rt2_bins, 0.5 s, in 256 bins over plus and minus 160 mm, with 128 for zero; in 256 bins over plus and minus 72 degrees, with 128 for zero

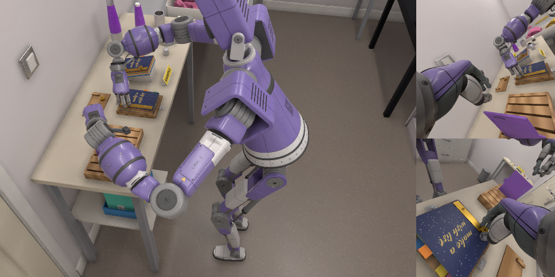R 520 -126 908, 0 -1 -100, -30 95 0, 12, tips 13 33 124, 24 59 125, 7 62 125, -10 40 64. L 519 128 1056, 24 -39 -89, -47 75 -46, 13, tips 15 -33 124, 24 -61 125, 7 -61 125, -10 -40 66. Base. Camera 27 939 2012, 8 -64 -77, -99 -15 2

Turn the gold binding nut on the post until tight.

0 128 128 129 128 128 45 254 129 135 125 127 125 127 127 122 126 128 128 123 128 128 128 128 128 128 220 128 128 128 128 128 128 128 128 128 128 128 128 128 128 128
